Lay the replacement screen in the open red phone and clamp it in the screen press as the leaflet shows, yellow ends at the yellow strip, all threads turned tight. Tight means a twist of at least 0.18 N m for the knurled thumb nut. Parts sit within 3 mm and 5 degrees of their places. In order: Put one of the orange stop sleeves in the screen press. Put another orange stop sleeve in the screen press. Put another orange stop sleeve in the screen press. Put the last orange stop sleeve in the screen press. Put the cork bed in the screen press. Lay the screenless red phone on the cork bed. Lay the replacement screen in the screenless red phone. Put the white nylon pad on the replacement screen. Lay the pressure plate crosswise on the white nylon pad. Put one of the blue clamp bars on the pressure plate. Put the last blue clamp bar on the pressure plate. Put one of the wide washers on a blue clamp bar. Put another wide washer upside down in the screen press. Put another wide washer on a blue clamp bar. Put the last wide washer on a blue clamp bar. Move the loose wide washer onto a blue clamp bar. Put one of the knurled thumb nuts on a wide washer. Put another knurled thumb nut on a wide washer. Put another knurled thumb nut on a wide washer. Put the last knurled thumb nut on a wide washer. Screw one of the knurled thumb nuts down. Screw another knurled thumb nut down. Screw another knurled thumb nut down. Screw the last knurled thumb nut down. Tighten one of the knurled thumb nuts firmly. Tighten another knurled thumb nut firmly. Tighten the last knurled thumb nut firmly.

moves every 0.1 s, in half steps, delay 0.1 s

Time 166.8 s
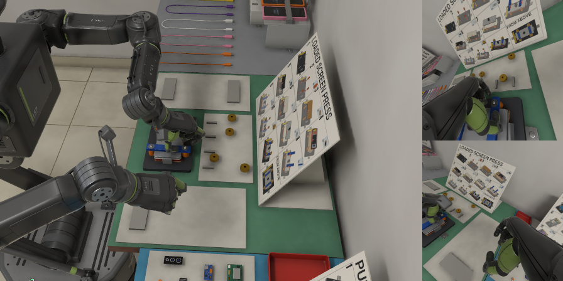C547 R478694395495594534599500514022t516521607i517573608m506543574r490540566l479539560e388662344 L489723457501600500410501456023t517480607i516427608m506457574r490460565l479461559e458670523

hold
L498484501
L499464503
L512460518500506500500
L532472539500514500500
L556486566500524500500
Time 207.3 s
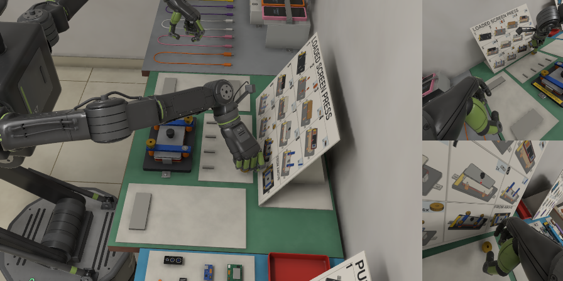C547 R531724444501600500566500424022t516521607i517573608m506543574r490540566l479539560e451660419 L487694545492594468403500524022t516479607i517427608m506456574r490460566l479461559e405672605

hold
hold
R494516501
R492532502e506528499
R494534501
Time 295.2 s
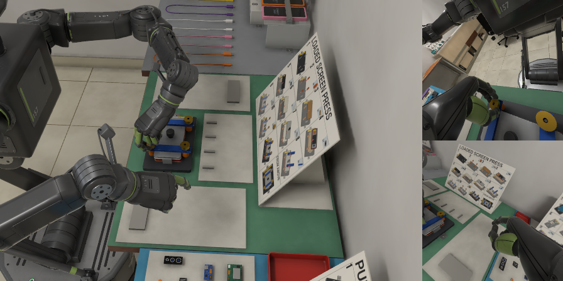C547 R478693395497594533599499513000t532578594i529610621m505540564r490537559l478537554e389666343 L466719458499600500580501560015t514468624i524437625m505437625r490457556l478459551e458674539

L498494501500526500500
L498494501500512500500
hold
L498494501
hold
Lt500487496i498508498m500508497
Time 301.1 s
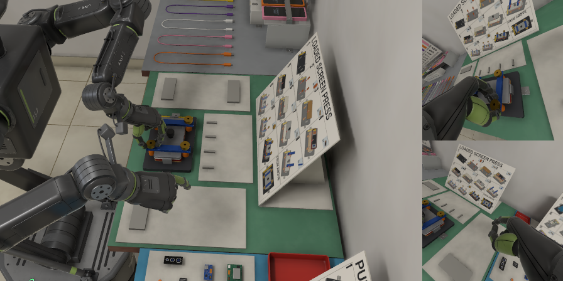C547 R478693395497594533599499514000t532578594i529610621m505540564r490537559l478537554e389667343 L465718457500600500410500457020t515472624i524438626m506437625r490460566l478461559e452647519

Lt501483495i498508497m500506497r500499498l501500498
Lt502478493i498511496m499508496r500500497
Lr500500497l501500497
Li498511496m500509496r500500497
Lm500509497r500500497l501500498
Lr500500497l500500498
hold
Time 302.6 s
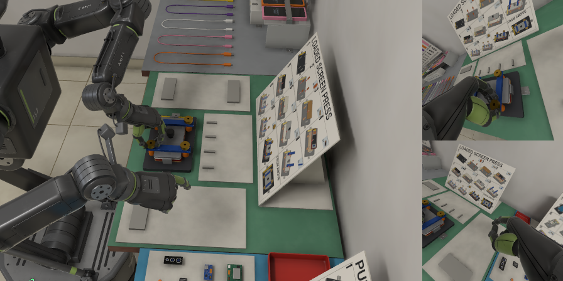C547 R478693395497594533599499514000t532578594i529610621m505540564r490537559l478537554e389667343 L465718457500600500410500457016t515470624i524439625m506438625r490458556l478459552e452647519

L497498504500522500500
L497498504500532500500t501479492i498512496m500509496
L497498504500534500500
L498498501500536500500t500477492
L498498501500536500500t499475491i497514495m500510496
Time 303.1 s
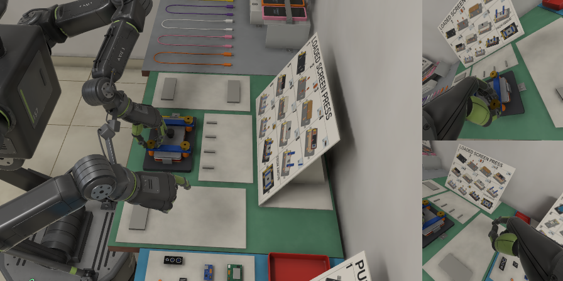C547 R478693395497594533599499514000t532578594i529610621m505540564r490537559l478537554e389667343 L465718457500600500403500477016t517470624i524439625m506438625r490457556l478458551e453646524

L497498504498536501500t500472489i497516494m500512495
L497498504498536501500
L499498503500534500500t499473489
L498498501500534500500
L496498502500536500500e499500532
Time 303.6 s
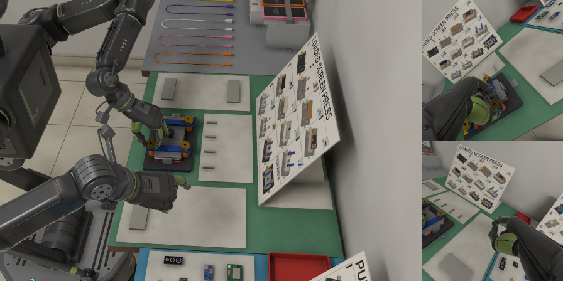C547 R478693395497594533599499514000t532578594i529610621m505540564r490537559l478537554e389667343 L465718457500600500401500510015t518469624i525439625m506438625r490457556l478458551e453647533

L497498504498536501500
L497498504498530501500
L496498502500520500500
L496498502500514500500t496473489
L497498504500512500500
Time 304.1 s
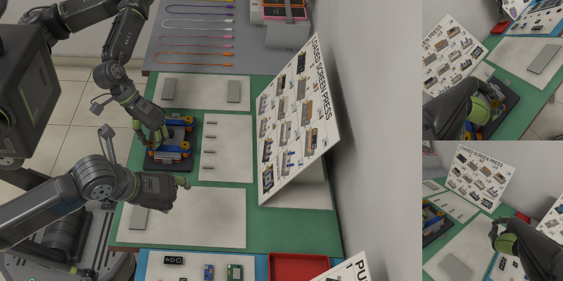C547 R478693395497594533599499513000t532578594i529610621m505540564r490537559l478537554e389666343 L465718457500600500407500538015t519469624i525439625m506438625r490457556l478458551e453648541

L497498504500512500500
L497498504498512501500
L497498504498518501500
L497498504500526500500t494473489
L497498504500528500500e495500521
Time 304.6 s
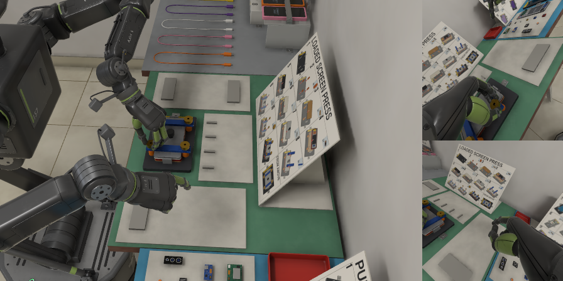C547 R478693395497594533599499513000t532578594i529610621m505540564r490537559l478537554e389666343 L465718457500600500413500550015t519469624i525439625m506438625r490457556l478458551e453650544

L497498504500520500500
L497498504500514500500
L499498503500512500500
L499498503498512501500t493474489
L497498504498512501500
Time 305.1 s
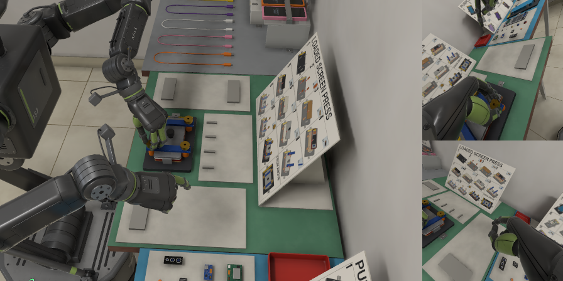C547 R478693395497594533599499514000t532578594i529610621m505540564r490537559l478537554e389666343 L465718457500600500423500564015t519469624i525439625m506438625r490457556l478458551e452650548

L497498504500518500500
L499498503500528500500
L499498503500528500500t492474489
L500498504500522500500
L500498504500516500500
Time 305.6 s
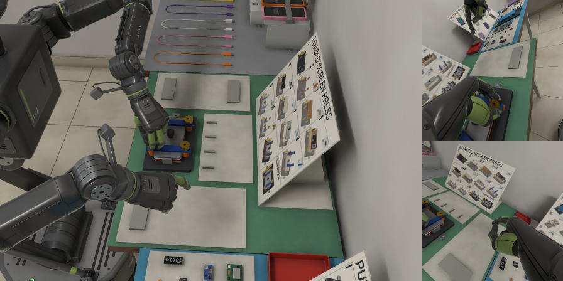C547 R478693395497594533599499514000t532578594i529610621m505540564r490537559l478537554e389666343 L465718457500600500437501578015t519468624i525439625m506438625r490457556l478458551e452652552

L500498504500512500500
L500498504500512500500t490474489i497515494
L500498504500512500500
L500498504500512500500
L500498504500514500500e498498501
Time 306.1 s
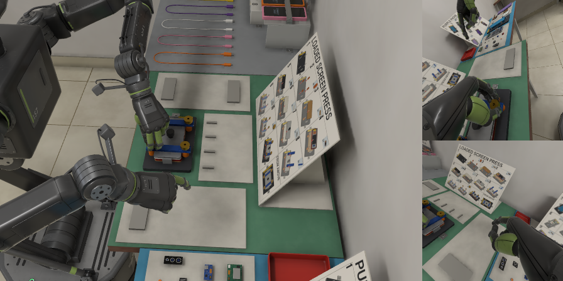C547 R478693395497594533599499513000t532578594i529610621m505540564r490537559l478537554e389666343 L465718457500600499447501585015t519468624i525439625m506438625r490457556l478458551e451653554

L503498505500512500500
L503496505500512500500t490475489i497512496m500514493
L503498505500512500500
L505498504500512500500
L505496504500518500500
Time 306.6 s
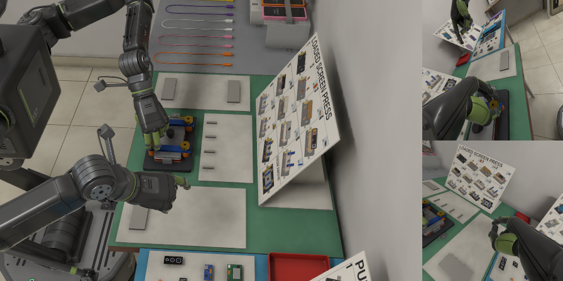C547 R478693395497594533599499513000t532578594i529610621m505540564r490537559l478537554e389666343 L464718457500600499457501590014t518468624i524441625m505437625r490457556l478458551e451653555

L505496504500528500500
L505496504500528500500
L505496504499520498500
L505496504499516498500
L505496504500514500500e502504499
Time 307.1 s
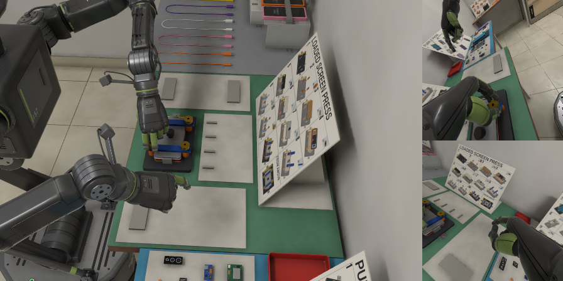C547 R478693395497594533599499514000t532578594i529610621m505540564r490537559l478537554e389666343 L464718457500600499476501597013t518468624i524442625m505437625r490457556l478458551e452657556

L499498503500494500500e499494498
hold
hold
hold
Lt489475489i498510496m500515493
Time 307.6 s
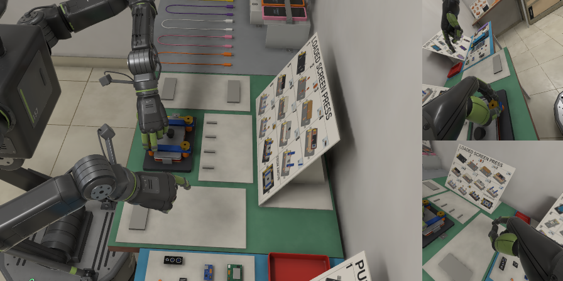C547 R478693395497594533599499514000t532578594i529610621m505540564r490537559l478537554e389667343 L464718457500600499475501597013t518468624i524442625m505437625r490457556l478458551e452657556

Lt495488496i499505498m500508497
Lt501500500i499500500m500501500
Lt500502500i500498500m500498500
Lt499504500i500496500m500496500
Lt497510500i501488500m501490500r500501502l500501501
Lt496511500i500486500m501490500r501504504l501503503
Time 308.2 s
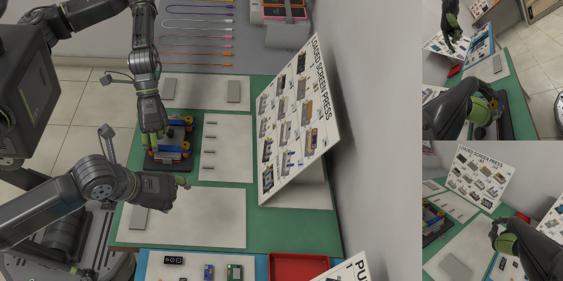C547 R478693395497594533599499514000t532578594i529610621m505540564r490537559l478537554e389667343 L465718457500600499476501597020t519471624i524438625m505433625r490457556l478458551e452657556

L498498501t497507500i499490500m501496500r500501505l500501504
Lt498502500i499497500r500501503l501501503
Li499501500r500499505l500499504
Ll501501504
Ll501501504
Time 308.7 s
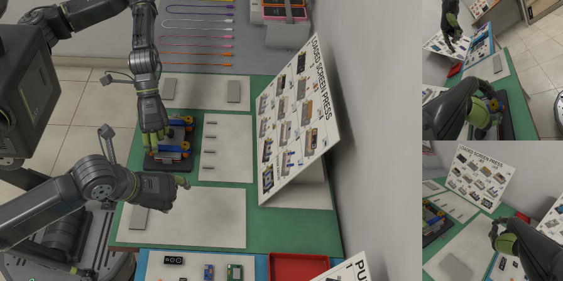C547 R478693395497594533599499514000t532578594i529610621m505540564r490537559l478537554e389667343 L465718457500600499476501597037t515479624i524427625m506427625r490459562l478460556e452657556

Lr500500502
L498492501
L498480501r500501501
L501470506500494500500r500501501
L508470511500480500500
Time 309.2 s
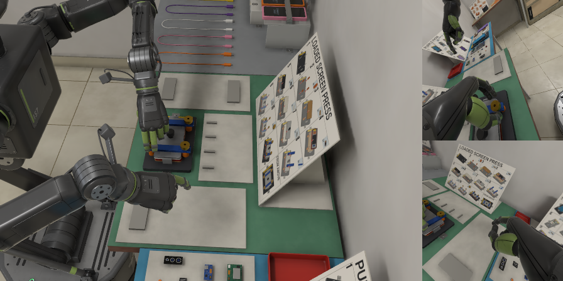C547 R478693395497594533599499514000t532578594i529610621m505540564r490537559l478537554e389667343 L465716457500600499475501597037t515479624i523428625m506427625r490459565l479461560e451656556

L515478519500466500500
L522488524500452500500
L527496529500444500500
L527498529502442499500
L527498529502442499500e495476491
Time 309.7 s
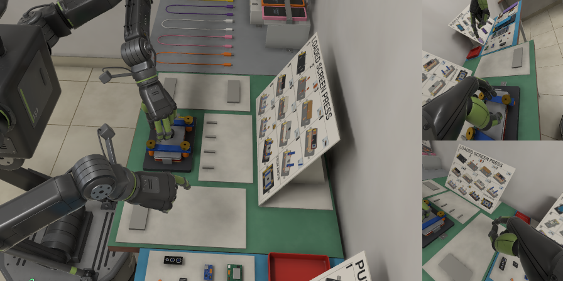C547 R478693395497594533599499514000t532578594i529610621m505540564r490537559l478537554e389667343 L471712464500600499435500576037t515479624i523428625m506427625r490460566l479461560e448649558

L527498529500442500500e496478488
L529498528500442500500e499484485
L529498530502442499500e502486478
L528498531502444499500e503486476
L527498529500442500500e504488473
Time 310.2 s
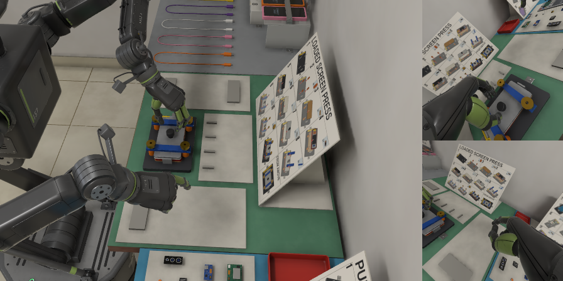C547 R478693395497594533599499513000t532578594i529610621m505540564r490537559l478537554e389667343 L479712471500600500406500535037t515479624i523428625m506427625r490460566l479461560e448645555

L527498529500442500500e505492470
L527498529502442499500e505492468
L527498529502442499500e507494467
L527500529502444499500e508498468
L525506525502452499500e509502470
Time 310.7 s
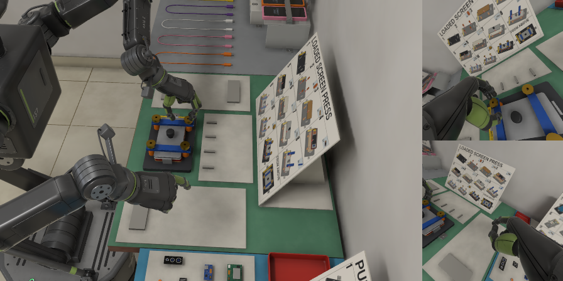C547 R478693395497594533599499514000t532578594i529610621m505540564r490537559l478537554e389667343 L487712478500600500402500480037t515479624i523428625m506427625r490460566l479461560e449643548

L518516520500464500500e509508475
L508522511500478500500
L501526506
L499520503
hold
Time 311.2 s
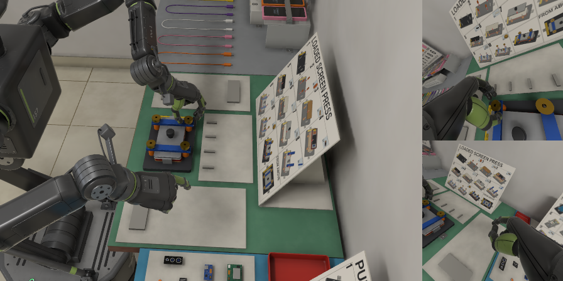C547 R478693395497594533599499514000t532578594i529610621m505540564r490537559l478537554e389666343 L491718482500600501410500457037t515479624i523428625m506427625r490460566l479461560e451645542

L498500501
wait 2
Lt500496500i500504500m500505500
L496500502
Lm500505500
Lt500497500i500504500m500505500
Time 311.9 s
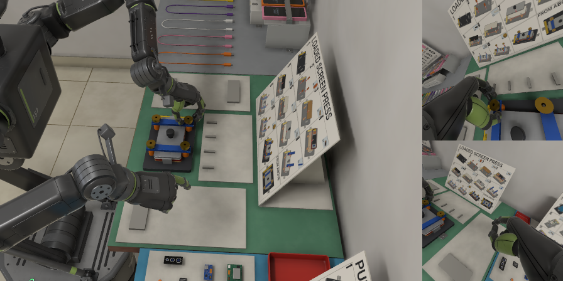C547 R478693395497594533599499513000t532578594i529610621m505540564r490537559l478537554e389666343 L490718482500600501409500458029t515476624i523431625m506432625r490460566l479461560e452646542

Lm500505500
Lt500497500i500504500m500505500
Lt500497500i500504500m500505500
Lt500497501m501500500
Lt500497500i500504500
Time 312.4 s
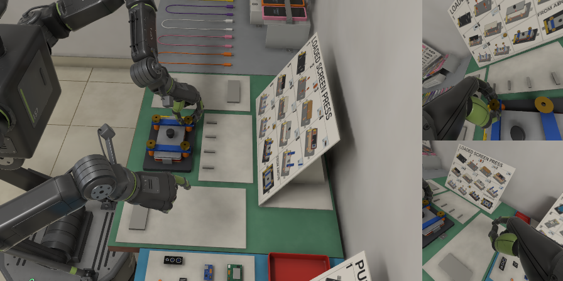C547 R478693395497594533599499514000t532578594i529610621m505540564r490537559l478537554e389666343 L491718482500600501409500458021t515473624i523436625m506437626r490460566l479461560e452646542

Lt500502500i500504500m500499499
Lt500494498i500502499m499505498
Lt501483495i499507497m499511496r500500498l500499498
Lt501481495i499507497r500500497l501500497
L496496502500514500500t501481495i499508498l501500497
L496496502500528500500t501480494i498509497m500510496r500500497l501500497
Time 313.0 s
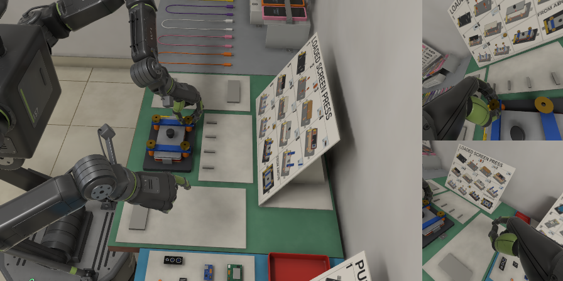C547 R478693395497594533599499514000t532578594i529610621m505540564r490537559l478537554e389666343 L490719482500600501409500459017t516470624i524438625m506437625r490460564l479461557e452646542

L497498504497534499500m500511496r500500497
L499498503497536499500t499479492i498511496m500512495r500500497l500500498
L498498501500536500500t498476491i498512496m499512495r500500497l500500498
L498498501500536500500t498473489i498514495m499513494l500500498e490498528
L498498501500536500500r500499497l500499498
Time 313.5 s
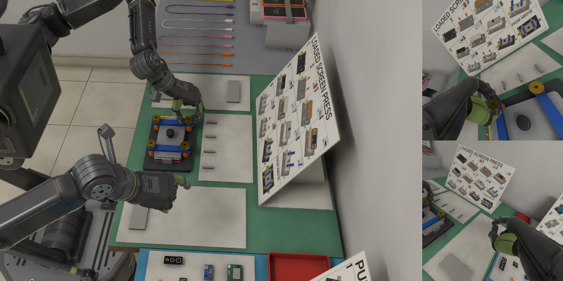C547 R478693395497594533599499514000t532578594i529610621m505540564r490537559l478537554e389666343 L490718482500600500400500490016t519469624i523438625m506438625r491460559l479461554e450647551

L497496504500534500500t497474489
L499496503499526498500m500513494l500499499
L499498503499516498500r499499499l500499499
L499496503498512501500
L498496501498512501500t495474490i499514495r499499499l500499499
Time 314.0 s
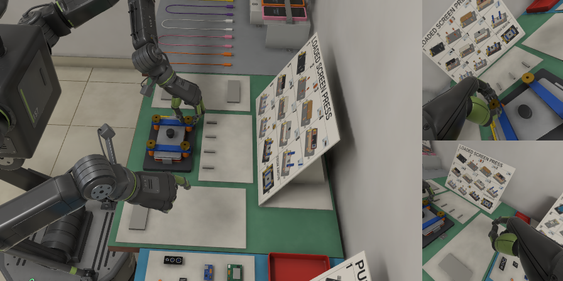C547 R478693395497594533599499514000t532578594i529610621m505540564r490537559l478537554e389667343 L490718482501600500401501514016t519469624i523438625m505439625r490459557l479459552e448648557

L498498501500512500500
L498496501500514500500
L499496503500522500500t494474489r500499499
L499498503500530500500
L499496503500526500500
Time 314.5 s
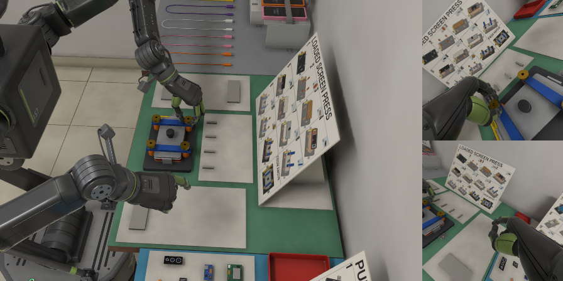C547 R478693395497594533599499514000t532578594i529610621m505540564r490537559l478537554e389667343 L490718482500600501405500530015t519469624i524439625m505439625r490458556l478458551e447649561

L499496503497516499500t493474489i497512496
L499496503499512498500e496500509
L498496501500512500500
L498498501500512500500
L498496501500514500500
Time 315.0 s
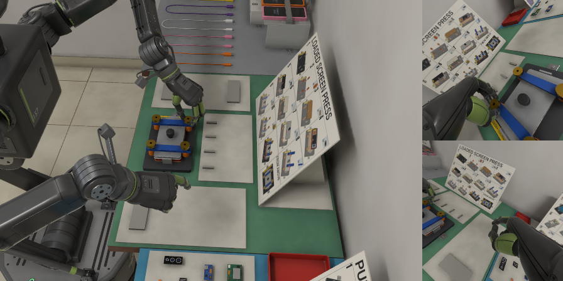C547 R478693395497594533599499514000t532578594i529610621m505540564r490537559l478537554e389667343 L490718482501600500411501545015t514469624i524438625m505440625r490457556l478458551e446650565

L498496501500522500500
L498498501498530501500e494506514
L498496501498526501500
L497496499500518500500i498515495
L497496499499514498500
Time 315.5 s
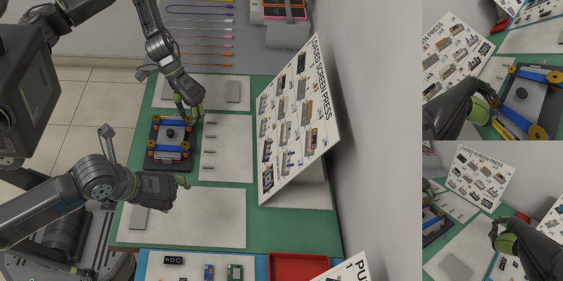C547 R478693395497594533599499514000t532578594i529610621m505540564r490537559l478537554e389667343 L490718483500600500420500561015t515469624i524437625m505440625r490457556l478458551e445651567

L497498499499514498500
L497498499500512500500
L497496499501512502500
L497498499500514500500
L497498499500514500500
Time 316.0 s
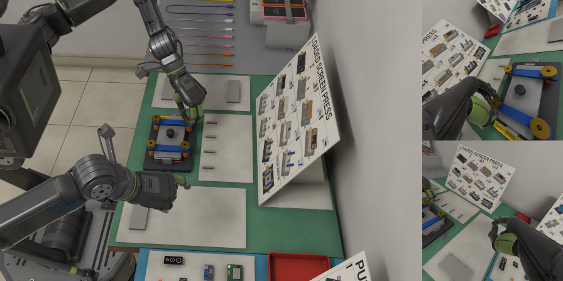C547 R478693395497594533599499514000t532578594i529610621m505540564r490537559l478537554e389667343 L491718483500600500428500569015t515469624i525438625m505440624r490457556l478458551e445652568

L497496499500512500500
L496496497498512501500e500500500
L496496497498514501500
L496496497499514498500
L496496497499514498500
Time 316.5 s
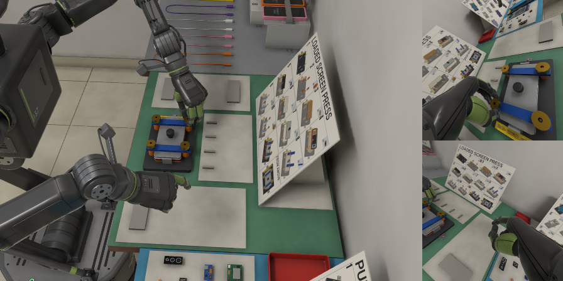C547 R478693395497594533599499514000t532578594i529610621m505540564r490537559l478537554e389667343 L491718483500600500436500577015t515469624i525438625m505441624r490457556l478458551e444653569

L496496497500514500500
L498498501500498500500i496515494m501510495
hold
hold
hold
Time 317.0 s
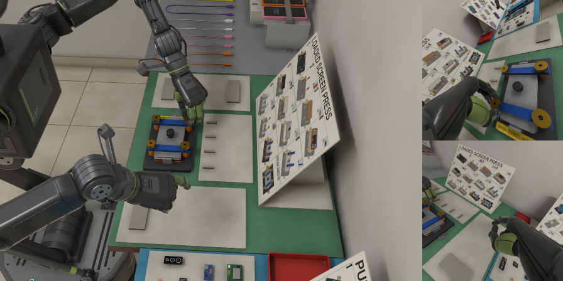C547 R478693395497594533599499513000t532578594i529610621m505540564r490537559l478537554e389667343 L491719483501600500438501578015t516469624i524437625m506441624r490457556l478458551e444654570

hold
L495496498500516500500
L494496497500530500500
L494496497500536500500
L492496498500536500500
L497498499500496500500
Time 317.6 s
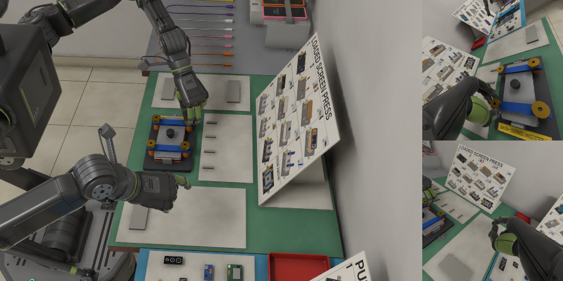C547 R479693395496595533599499514000t532578594i529610621m505540564r490537559l478537554e389667343 L491718483501600500454500589015t517469624i524437625m506441624r490457556l478458551e445659570

hold
L496496500t494474490i498517494m500509496
hold
hold
L495496498500518500500
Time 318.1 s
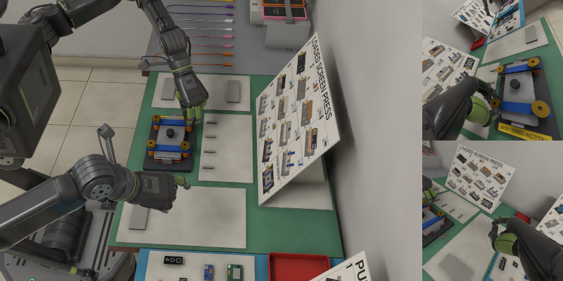C547 R478693395497594533599499513000t532578594i529610621m505540564r490537559l478537554e389667343 L491719483501600500450500586015t516469624i525438625m506441625r490457556l478458551e445657570

L492496498498532501500
L492496498498536501500
L498498501500498500500
hold
hold
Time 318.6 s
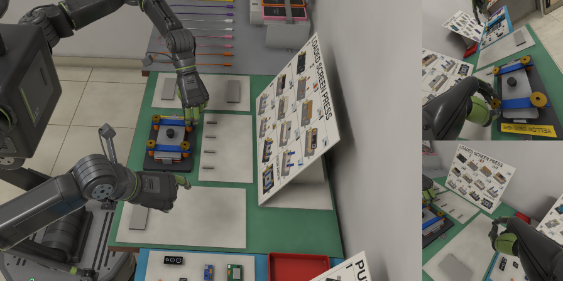C547 R478693395496594533599499514000t532578594i529610621m505540564r490537559l478537554e389667343 L491719483500600500460500592015t517469624i525438625m506441624r490457556l478458551e446660570

hold
hold
L495496498500518500500
L492496498500534500500
L492496498498538501500
